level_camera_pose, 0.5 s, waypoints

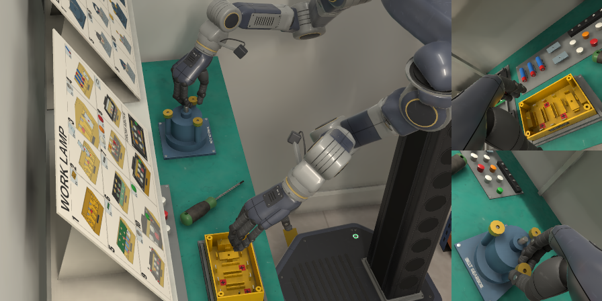R -49 1268 1461, 1 100 0, -78 1 -63, 10, tips 27 32 123, 23 58 124, 6 56 123, -10 40 60, -21 40 55. L 109 1207 985, 0 100 0, 96 0 27, 96, tips 15 12 123, 21 -106 124, 4 -106 125, -13 -107 122, -28 -104 102. Base. Camera 2146, 2 70 71, 100 -3 0
R488817615501600500422501437010t500500500i500500500m500500500r500500500l500500500 L527802496500600500596500527096t500500500i500500500m500500500r500500500l500500500 B500500500

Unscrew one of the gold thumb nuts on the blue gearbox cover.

R487817617501600501521500402000t484503500i500501500r499502496l500501497
